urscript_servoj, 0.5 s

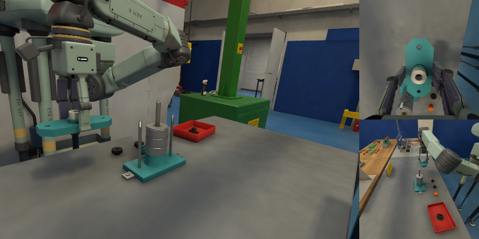R joints -14 115 72 106 61 99 7, 532 -306 150, 0 0 -100, -97 25 0, 57. Torso joints 605. Base. Camera 899 -559 273, -44 86 -27, 88 47 7
servoj([-0.2522, 1.9988, 1.2574, 1.8468, 1.0698, 1.7269, 0.1208])
rq_move(133)
set_torso([0.605])
set_base([0.000, 0.000, 0.0000])

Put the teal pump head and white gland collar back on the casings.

servoj([-0.4442, 2.0205, 1.1079, 1.7427, 1.0214, 1.8987, 0.3250])
rq_move(153)
